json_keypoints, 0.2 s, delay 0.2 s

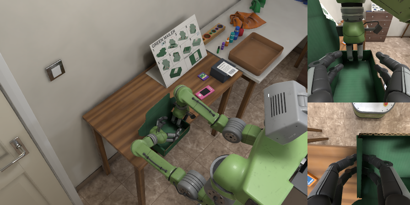R 522 -119 814, 0 -2 -100, -7 100 -2, 3, tips 18 -7 148, 18 12 144, -18 10 144, -18 -8 146. L 505 -23 886, 1 -95 -32, -100 0 -3, 82, tips 18 49 146, 18 -49 147, -18 -49 147, -18 49 146. Base. Camera -10 659 2182, 42 -45 -79, -72 -69 0
{"right": {"points": [522.1, -115.8, 934.3, 523.1, -130.0, 814.7, 521.5, -107.4, 814.1], "thumb": [18.3, -7.2, 147.6], "index": [18.4, 11.5, 144.2], "middle": [-18.4, 10.3, 143.8], "ring": [-18.4, -8.5, 145.9]}, "left": {"points": [504.0, 90.6, 924.5, 454.8, -23.1, 884.3, 556.2, -23.1, 887.8], "thumb": [18.4, 48.9, 146.3], "index": [18.4, -48.6, 146.5], "middle": [-18.4, -48.6, 146.7], "ring": [-18.4, 48.7, 146.4]}, "base": [0.0, 0.0, 0.000]}

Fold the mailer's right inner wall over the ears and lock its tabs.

{"right": {"points": [522.9, -116.5, 934.1, 523.7, -129.2, 814.3, 522.3, -108.9, 813.9], "thumb": [17.8, 18.1, 133.4], "index": [19.4, -19.6, 126.0], "middle": [-17.4, -19.7, 126.8], "ring": [-17.4, 21.5, 127.9]}, "left": {"points": [519.0, 33.0, 911.3, 470.1, -83.2, 878.1, 571.9, -81.2, 877.3], "thumb": [18.4, 49.2, 146.3], "index": [18.4, -48.9, 146.5], "middle": [-18.4, -49.4, 146.6], "ring": [-18.4, 49.0, 146.4]}, "base": [0.0, 0.1, 0.000]}
